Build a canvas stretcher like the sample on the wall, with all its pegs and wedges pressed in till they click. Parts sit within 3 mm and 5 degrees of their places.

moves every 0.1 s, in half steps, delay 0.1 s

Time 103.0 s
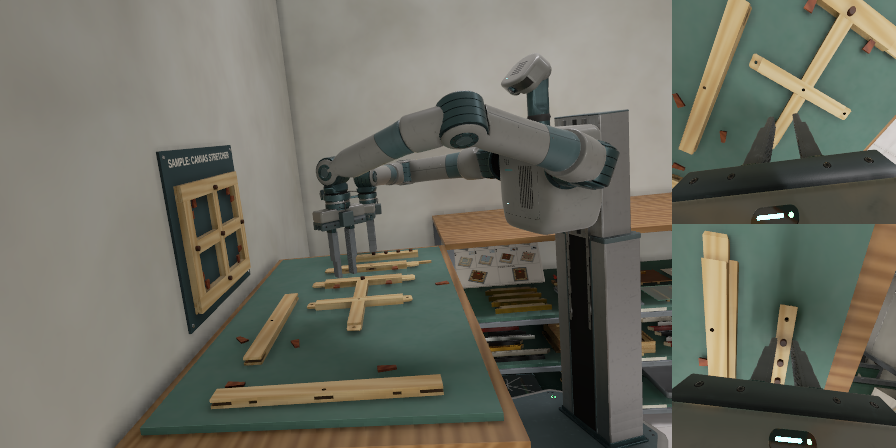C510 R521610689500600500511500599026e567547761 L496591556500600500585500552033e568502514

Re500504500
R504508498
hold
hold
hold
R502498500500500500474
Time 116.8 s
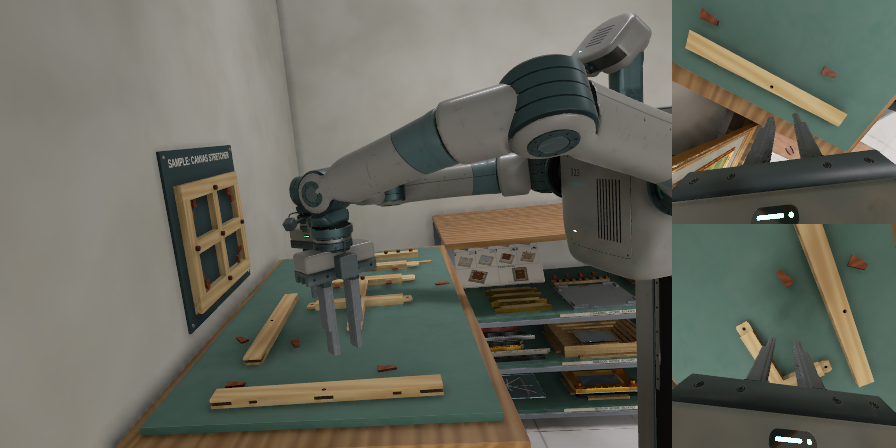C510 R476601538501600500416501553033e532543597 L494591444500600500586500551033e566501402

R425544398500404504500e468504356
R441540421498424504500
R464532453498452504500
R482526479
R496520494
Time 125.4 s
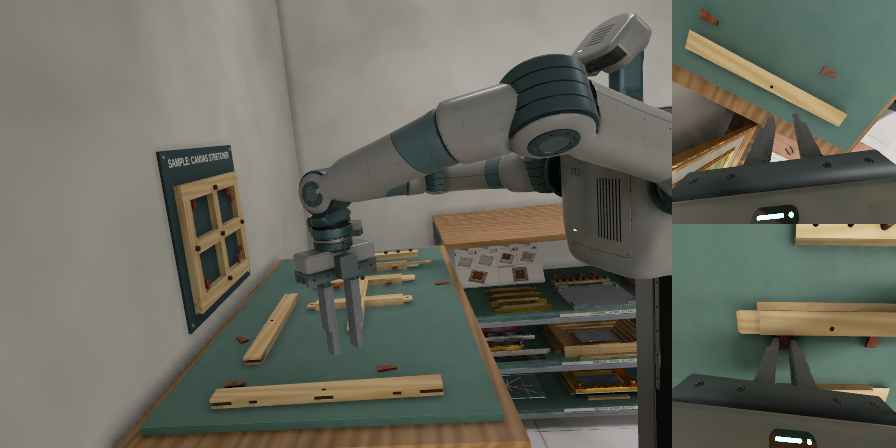C510 R496616649500600500597500476019e581546657 L494591444500600500586500551033e566501401

R504500526
R504502526
hold
hold
hold
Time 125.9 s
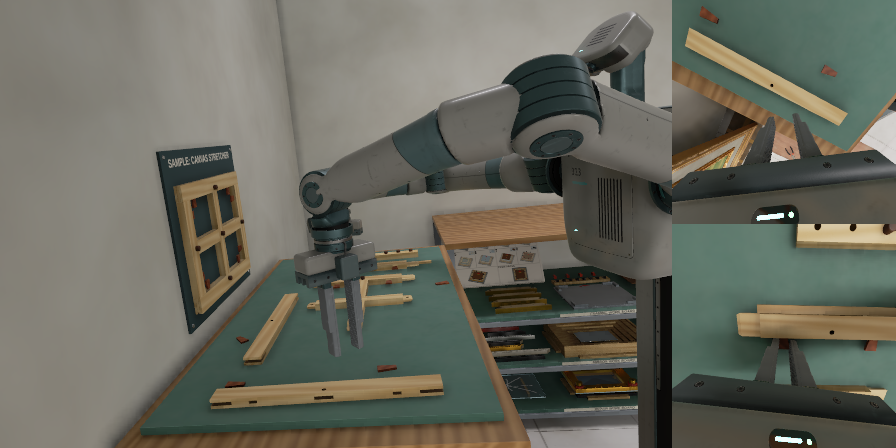C510 R496616649500600497597499477019e581546657 L494591443500600500586500551033e566501401

R503498510
R502496500
R502496498
R504496500504502500514
R504496500
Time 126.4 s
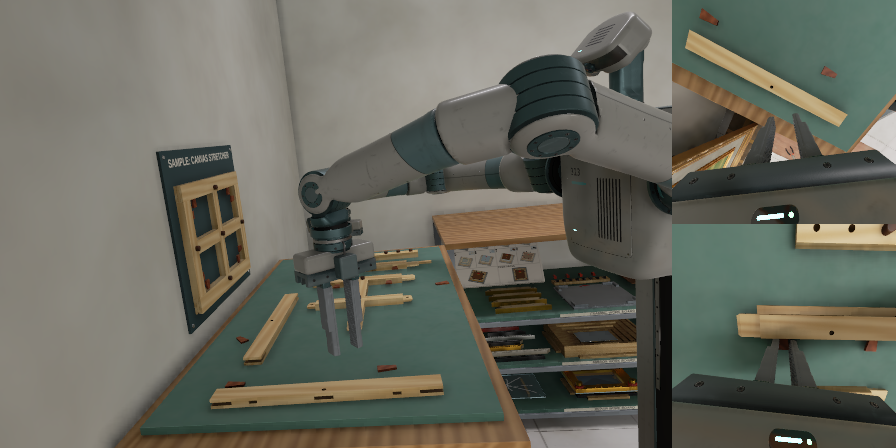C510 R496616649500600499597500476019e581546657 L494591444500600500586500551033e565501402

hold
hold
hold
hold
hold
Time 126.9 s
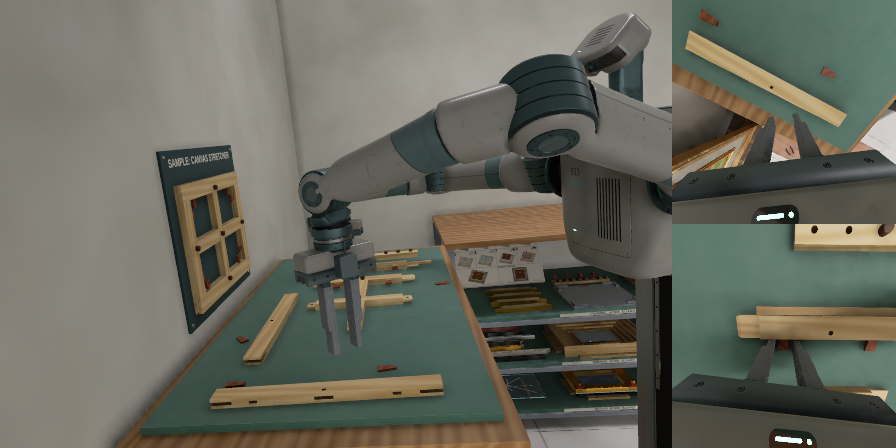C510 R496616650500600500597500475033e581546658 L494591444500600500586500551033e565501402

hold
hold
R502464498
R502434500502494500519
R508430503502470502500
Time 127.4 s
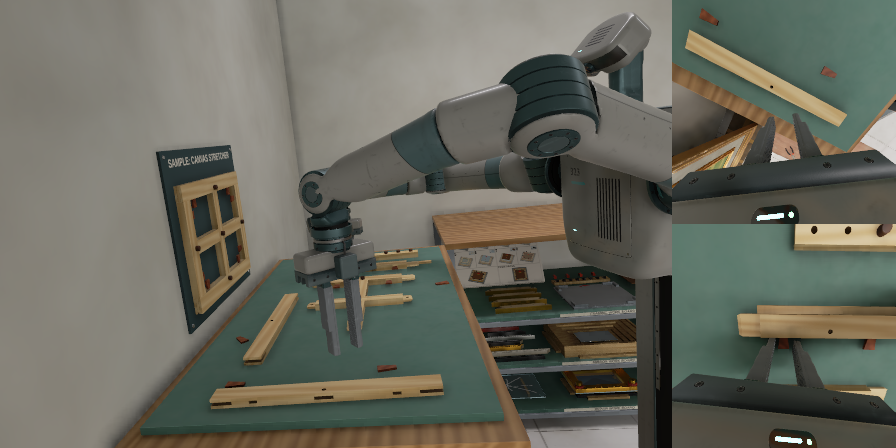C510 R496614649500600500597500476033e581546657 L494591444500600500586500551033e566501401

R515450509500440500500
R523472516500406500500
R528480520500380500500e515490511
R530486522500366500500e521488512
R532490521500360500500
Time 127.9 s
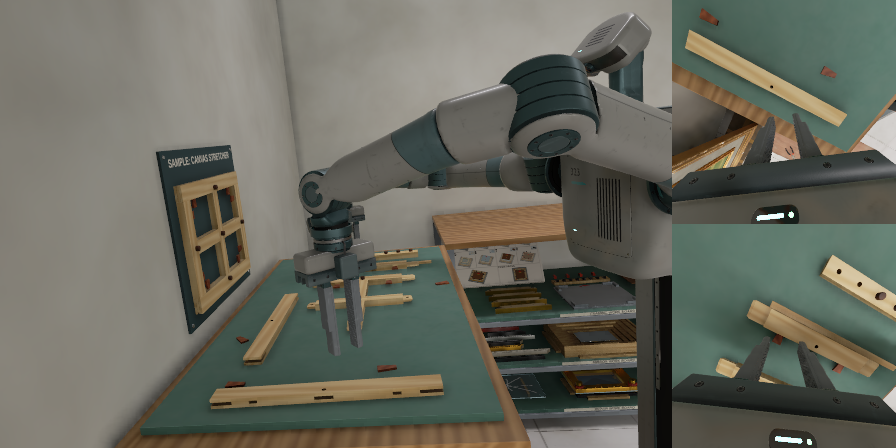C510 R500605653500600500592500540052e585542660 L494591444500600500586500551033e566502401

R532498521500358500500
R532504523500362500500
R526508520502380500500
R521508514502406500500
R515512509502440500500
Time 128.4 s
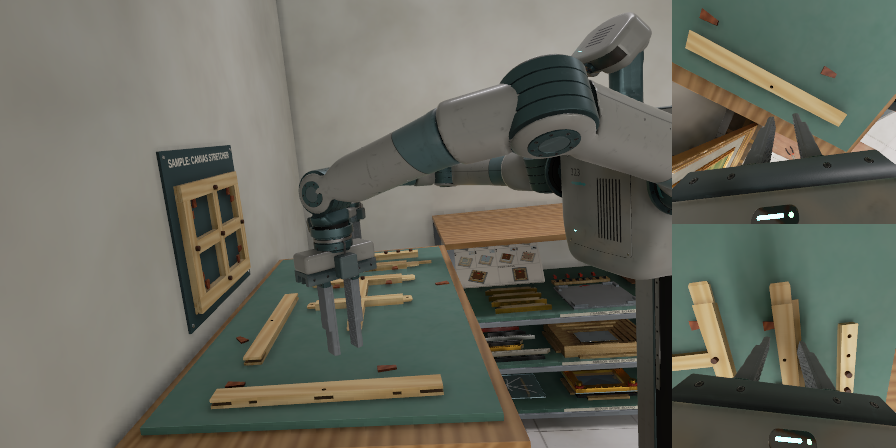C510 R505606657500600500530500595052e590541662 L494591444500600500586500551033e566502401

R508514503
R504512500
R502508498
hold
hold
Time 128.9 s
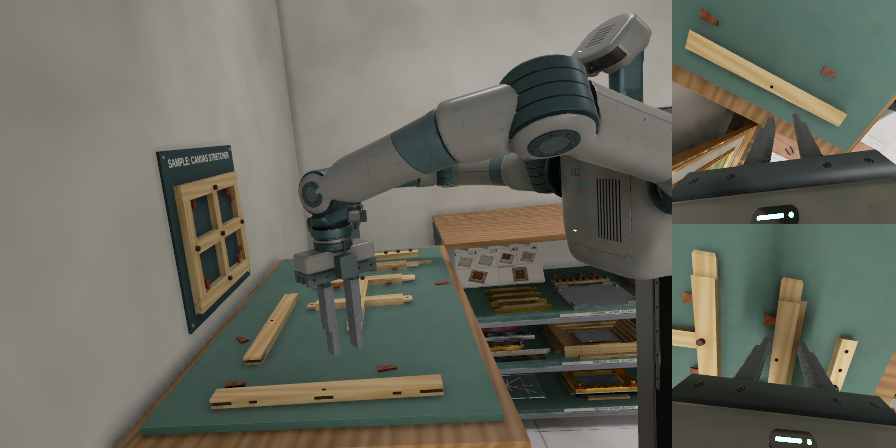C510 R506609658500600501511499599052e592542663 L494591444500600500586500551033e566502401

R504498500
hold
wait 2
R502514498
R502530496
R502536496
